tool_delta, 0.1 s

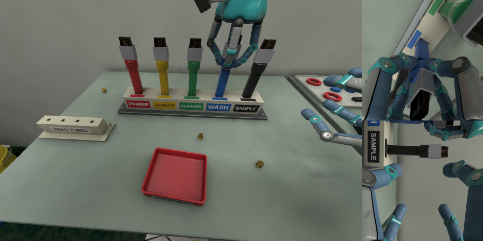R 248 127 180, -38 6 92, 62 -72 31, 68, tips 0 -41 123, 41 0 123, 0 41 123, -41 0 123. L 105 122 307, -1 100 1, -97 -1 26, 20, tips 0 15 122, 17 0 123, 0 -19 123, -17 0 123. Base. Head 12 46. Camera 268, 0 72 69, 100 0 0

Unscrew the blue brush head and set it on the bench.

R500500500500500500501t500500500i500500500m500500500r500500500 L500500497500500480485t500472479i459500465m500541464r541500465 B500500500
